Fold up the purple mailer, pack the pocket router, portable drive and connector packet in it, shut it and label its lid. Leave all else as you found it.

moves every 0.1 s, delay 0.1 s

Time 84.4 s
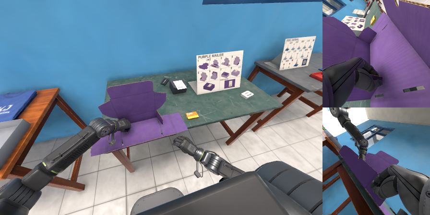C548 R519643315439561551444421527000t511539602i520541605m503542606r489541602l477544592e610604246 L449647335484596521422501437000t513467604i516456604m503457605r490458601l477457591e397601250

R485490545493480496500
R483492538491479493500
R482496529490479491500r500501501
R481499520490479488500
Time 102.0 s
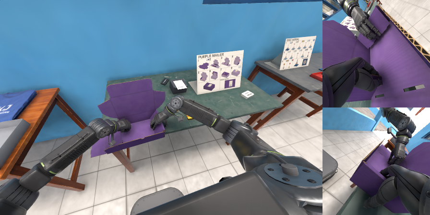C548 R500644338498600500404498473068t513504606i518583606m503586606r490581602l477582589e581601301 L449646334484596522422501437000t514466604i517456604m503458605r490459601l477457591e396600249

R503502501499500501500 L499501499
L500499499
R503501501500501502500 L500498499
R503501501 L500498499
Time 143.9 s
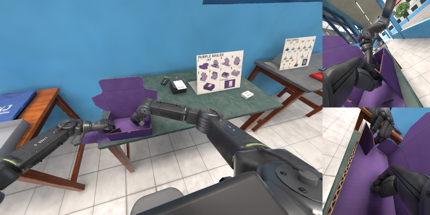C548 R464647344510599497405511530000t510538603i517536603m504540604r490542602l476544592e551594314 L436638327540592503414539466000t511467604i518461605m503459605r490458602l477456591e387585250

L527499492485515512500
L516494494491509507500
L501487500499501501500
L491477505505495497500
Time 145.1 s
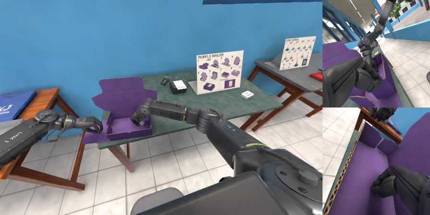C548 R465647344510599497405511530000t510538603i517536603m504540604r490542602l476544592e551594314 L419627317540592504415538463014t511475605i519449608m503449607r489447604l475446594e379576240

L484519487508480492500t500531500m500468499r500474499l500473498
L488521488510479492500i499478497r501484498l502482496
L491522489510479491500t501508499i499489497r501490498l502491497
L492523489511479491500i499493497
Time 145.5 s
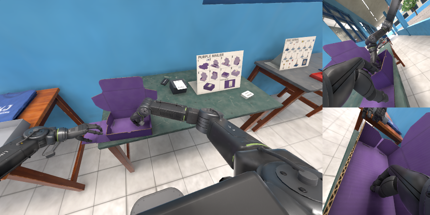C548 R465647344510599497405511530000t510538603i517536603m504540604r490542602l476544592e551594314 L416632314545587521428549451064t511500605i518425608m503422605r489426603l476424591e377578228

L493524488511479490500
L493525487511479490500
L493526485511479490500t500499500i500499499
L493527483511480490500
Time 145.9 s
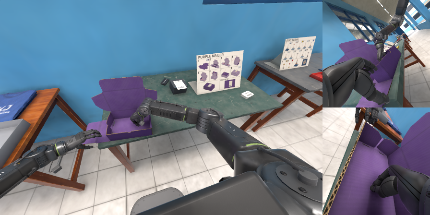C548 R465647344510599497405511530000t510538603i517536603m504540604r490542602l476544592e551594314 L414639311547578542447563444067t512501604i518421605m503422605r489421602l477420590e378583218

L493528481512481490500
L492528478513481489500
L490528475513482488500
L487526470514482487500
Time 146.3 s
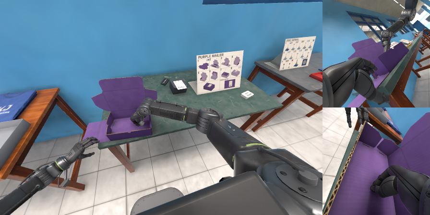C548 R465647344510599497405511530000t510539603i517536603m504540604r490542602l476544592e551594314 L411647305545565561467576444066t512500604i518421606m503422605r489421602l477420590e383592209

L484524467514483487500
L481524465514484487500
L479525466513486487500
L483520474510490490500
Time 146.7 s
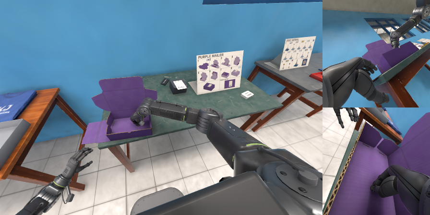C548 R465647345510599497405511530000t510539603i517536603m504540604r490542602l476544592e551594314 L404655293540546579491588454066t512500604i518421606m503422605r489421602l477420590e390601202

L490513485
hold
hold
L501501501500500499500
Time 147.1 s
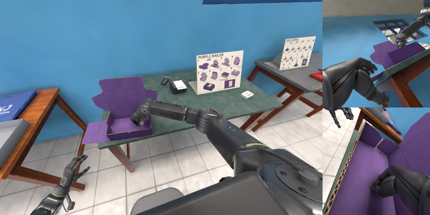C548 R465647345510599497405511530000t510539603i517536603m504540604r490542602l476544592e551594314 L402657291539542582495590457066t512500604i518421606m503422605r489421602l477420590e393604202

hold
L500500501
L498503505
L493512516500502500500
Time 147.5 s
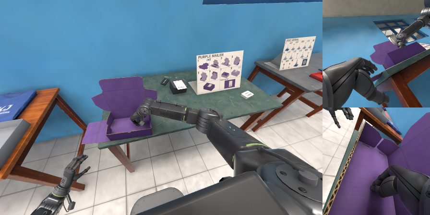C548 R465647345510599497405511530000t510539603i517536603m504541604r490542602l476544592e551594314 L402658291539541582496590457066t512500604i518421606m503422605r489421602l477420590e394605202

L489519527500503500500
L487521536500503500500
L488517539
L490509540499501500500
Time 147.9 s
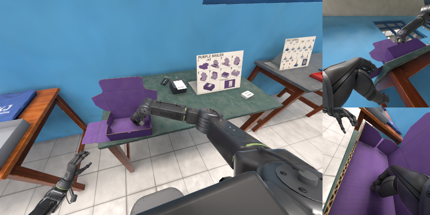C548 R465647344510599497405511530000t510539603i517537603m504540604r490542602l476544592e551594314 L398664302542541581495590457066t512500604i518421606m503422605r489421602l477420590e398611215

L490497538498500501500
L488479531495499501500
L488463523492499501500
L494452514491500501500
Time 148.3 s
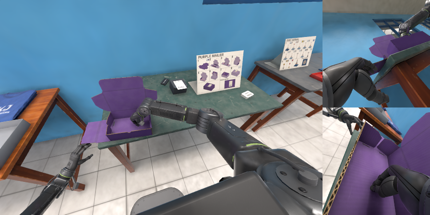C548 R464647344510599497405511530000t510539603i517537603m504540604r490542602l476544592e551594314 L395659311542544579494588454066t512500604i518421606m503422605r489421602l477420590e396610221

L504448508491502500500
R501508499t507530481 L513446505491504500500m500499500
Ri498486492 L521447502491506499500
L527449501490508499500
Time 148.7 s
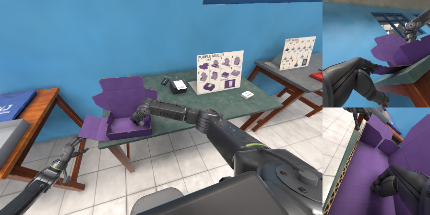C548 R464647345510599497405511530000t511540603i517537603m504541604r490542602l476544592e552594314 L399641313545553572492582444066t512500604i518423606m503421605r489421602l477420590e386597212

L533453501489509500500t500501500i500498500r500499500
L539459502489510501500i500497499
L543466505489510503500i500496499m500499500r500498500l500499499
L547473509490511505500
